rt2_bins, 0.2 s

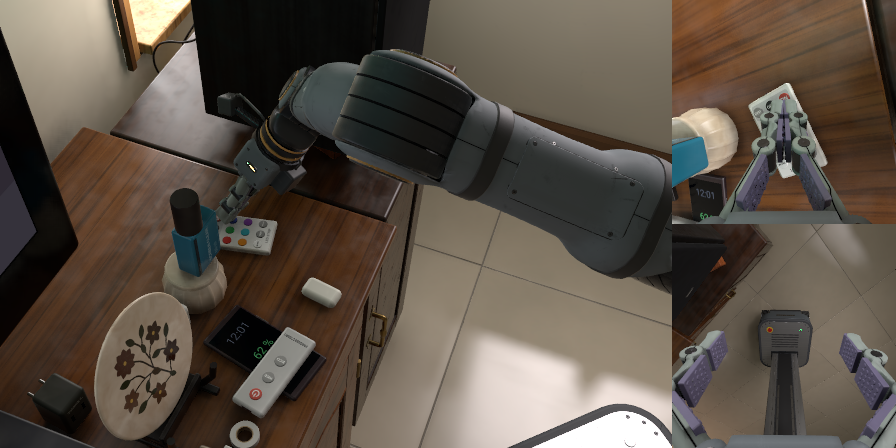R 606 23 291, 0 0 -100, 0 -100 0, 106. L 493 536 33, 18 46 -87, 50 -80 -32, 0. Camera -200 702 860, 57 -27 -77, -40 -92 3

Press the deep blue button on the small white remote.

0 128 128 128 128 128 128 0 128 128 127 128 128 128 255
